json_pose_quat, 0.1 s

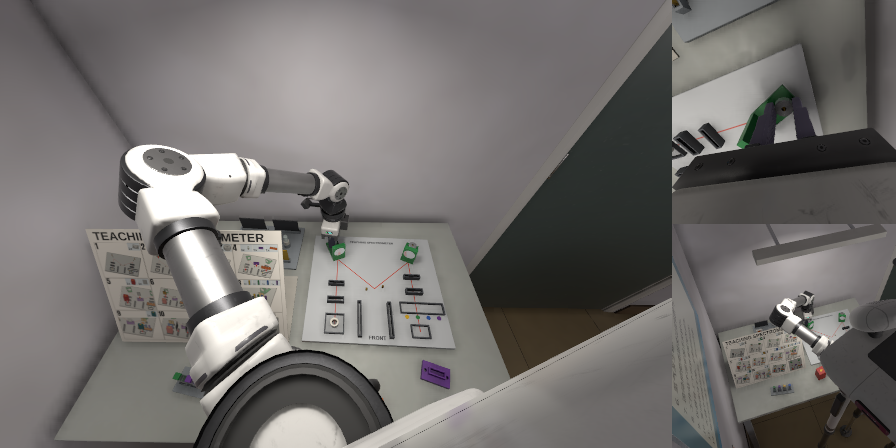R 698 -182 44, 0 0 -100, 87 -50 0, 24. Base. Head -20 48. Camera 244 -27 655, 63 -23 -74, -34 -94 0
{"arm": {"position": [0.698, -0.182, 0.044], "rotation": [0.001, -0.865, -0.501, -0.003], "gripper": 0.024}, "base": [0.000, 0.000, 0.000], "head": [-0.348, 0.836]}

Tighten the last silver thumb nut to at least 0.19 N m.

{"arm": {"rotation": [0.000, -0.963, -0.269, -0.002], "gripper": 0.015}, "head": [-0.350, 0.837]}
